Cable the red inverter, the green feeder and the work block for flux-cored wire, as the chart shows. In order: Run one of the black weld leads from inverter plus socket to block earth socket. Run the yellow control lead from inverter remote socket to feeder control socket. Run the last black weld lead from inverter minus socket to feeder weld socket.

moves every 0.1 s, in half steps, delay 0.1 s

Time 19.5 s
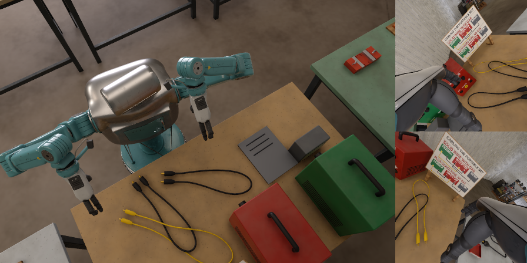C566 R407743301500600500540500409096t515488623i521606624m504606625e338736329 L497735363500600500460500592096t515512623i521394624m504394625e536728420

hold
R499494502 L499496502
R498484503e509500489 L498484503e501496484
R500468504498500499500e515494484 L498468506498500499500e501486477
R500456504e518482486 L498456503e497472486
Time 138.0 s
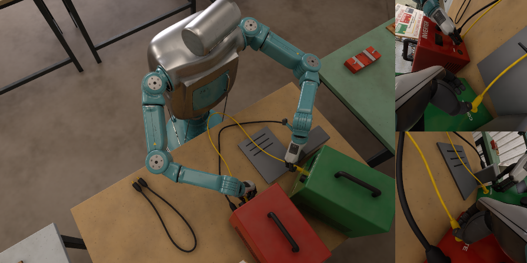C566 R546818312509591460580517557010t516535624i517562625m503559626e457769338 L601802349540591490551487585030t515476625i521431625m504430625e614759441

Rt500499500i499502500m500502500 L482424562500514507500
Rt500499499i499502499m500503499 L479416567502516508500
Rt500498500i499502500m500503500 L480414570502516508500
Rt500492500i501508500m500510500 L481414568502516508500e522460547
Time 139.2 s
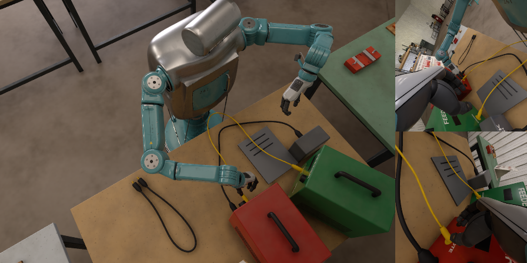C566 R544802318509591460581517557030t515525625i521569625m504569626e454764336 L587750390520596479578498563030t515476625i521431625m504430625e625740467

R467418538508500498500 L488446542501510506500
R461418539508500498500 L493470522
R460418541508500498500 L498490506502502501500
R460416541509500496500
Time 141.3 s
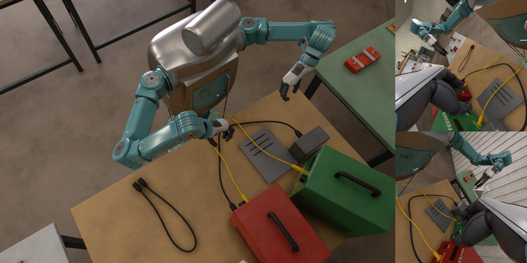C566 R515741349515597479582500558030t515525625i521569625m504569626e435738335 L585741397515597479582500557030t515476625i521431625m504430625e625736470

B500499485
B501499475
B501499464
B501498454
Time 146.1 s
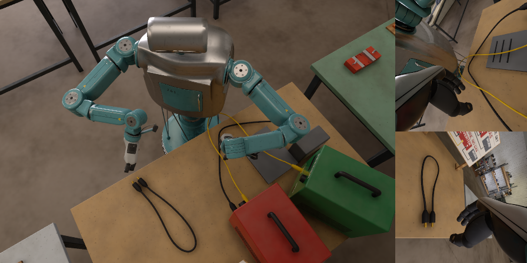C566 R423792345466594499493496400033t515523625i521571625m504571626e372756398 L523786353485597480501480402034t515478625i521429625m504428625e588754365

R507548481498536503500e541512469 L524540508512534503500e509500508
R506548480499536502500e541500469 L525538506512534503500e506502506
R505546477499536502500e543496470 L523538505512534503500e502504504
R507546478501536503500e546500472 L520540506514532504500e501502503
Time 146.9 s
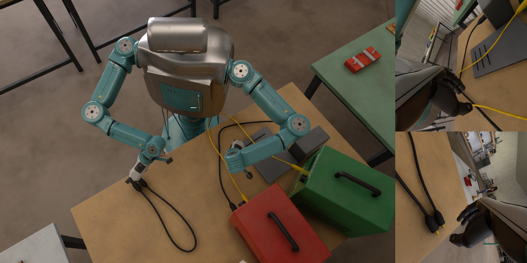C566 R425812337467593517442494418033t515523625i521571625m504571626e391760386 L532802357476597507457495410034t515478625i521429625m504428625e589756367

R503528488499522502500e534502488 L503504499502504501500
R502516494
hold
R500500500500500500500
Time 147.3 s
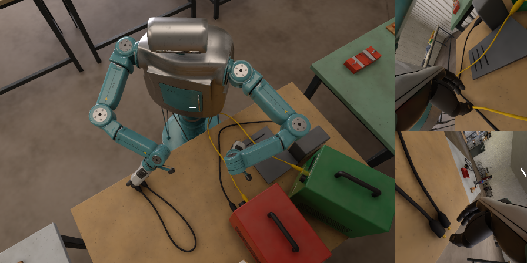C566 R426817335468592521432493427033t515523625i521571625m504571626e399760383 L532804357476597509454496411034t515478625i521429625m504428625e589755367

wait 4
R501500498 L502500501
hold
hold
hold
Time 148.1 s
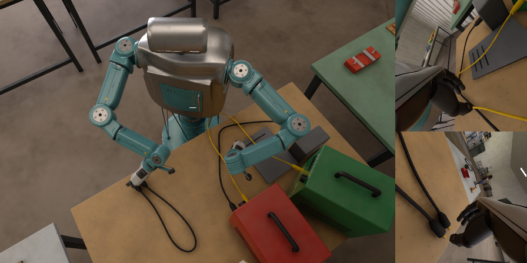C566 R426817334468592521432493427033t515523625i521571625m504571626e399760383 L532803357476597509454496411034t515478625i521429625m504428625e589755367

R507508500496500502500
R514518500494498506500
R522526499490498508500
R524530499488498511500
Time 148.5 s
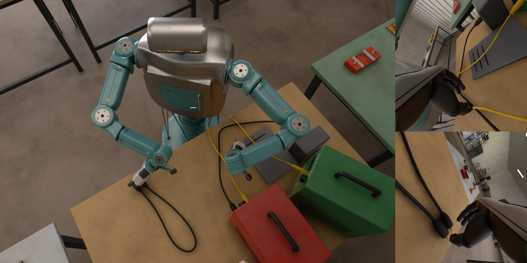C566 R428819334465592518433489427033t515523625i521571625m504571626e401761383 L532804357476597509454496411034t515478625i521429625m504428625e589755367

R522528499489498510500
R516524501490498508500
R509526501
R502530501
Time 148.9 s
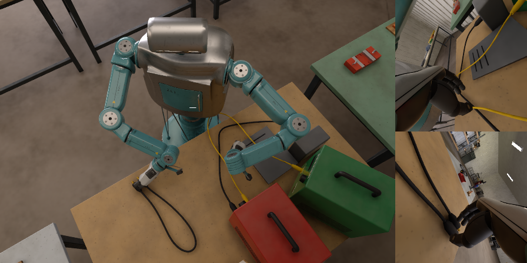C566 R432825334459591511435479427033t515523625i521571625m504571626e407765382 L532803357476597509454496411034t515478625i521429625m504428625e589755367

R500520500
R502506501
R511500509
R519500519
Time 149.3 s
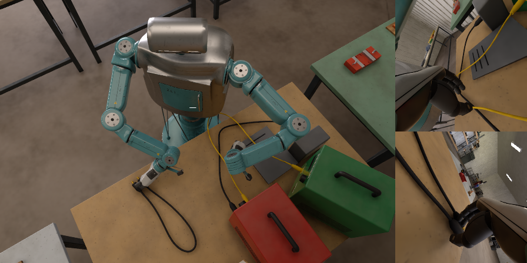C566 R432828334459591510435479427033t515523625i521571625m504571626e408768383 L532803357476597509454496411034t515478625i521429625m504428625e589755367

R514500516
R506502506
R498512496
R493520493i500497500
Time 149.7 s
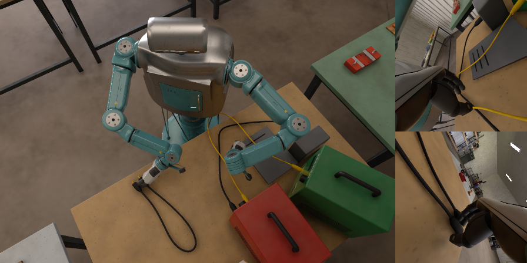C566 R434828336459591510435479427035t515523625i521574625m504571626e409768383 L532803357476597508454496411034t515478625i521429625m504428625e589755367

R494516494i501496500
R498512499i501494500
hold
Ri500493499m500498499
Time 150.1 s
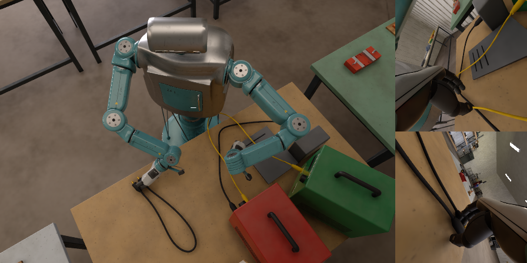C566 R433830335459591510435478427033t514524624i521573626m504572626e409769383 L532804357476597509454496411034t515478625i521429625m504428625e589755367

Rt501497500i500496499
hold
Rt502496500
hold
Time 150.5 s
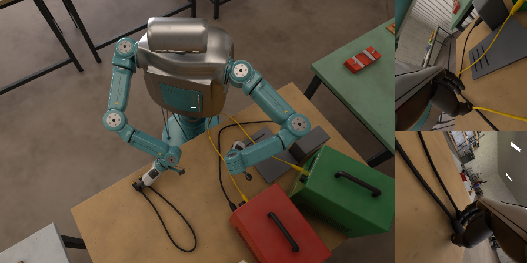C566 R434830335459591510435479427031t514525624i521570625m504571625e409769383 L532804357476597509454496411034t515478625i521429625m504428625e589755367

Rt502495501i500499500
Rt502497501
R501506503505500496500t501502501i500500501m500496501
R502506504514500490500t501503500i500501500
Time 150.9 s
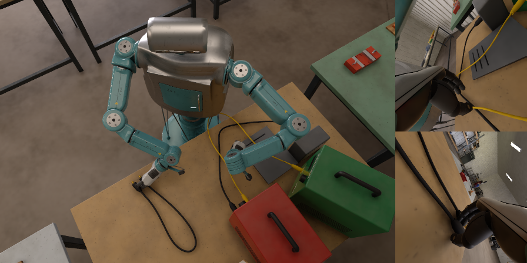C566 R434830335459591510435479427031t514525624i521570625m504571625e409769383 L532803357476597508454496411034t515478625i521429625m504428625e589755367

R502506504516500486500t501503501m500496501
R501506503513500487500t501503501m500500499e491492499
R501504503508500491500m500500499
R501504503505500496500t500504500
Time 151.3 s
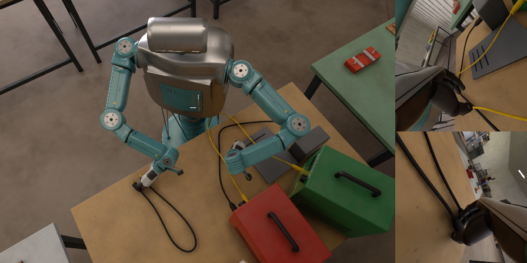C566 R434831336467593519433491426026t515530625i521572625m504569625e407768383 L532803357476597508454496411034t515478625i521429625m504428625e589755367

Rt500505500i499500500m501500500
Rt500505500
Rt500505500
Rt500505500
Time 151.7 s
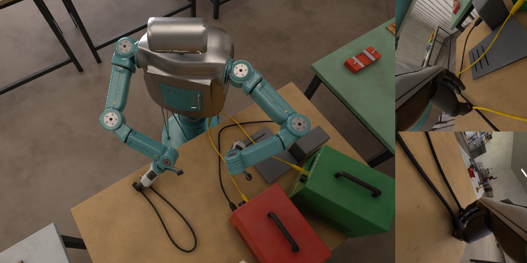C566 R434831336468593520433493426022t515534625i521572625m504570625e407768383 L532803357476597509454496411034t515478625i521429625m504428625e589755367

Rt500502499i500499500
Rt501509497i500493499m500497499
Rt502516493i500488497m500494498
R500502500t503519492i500486496m500492497
R500492500m500492498
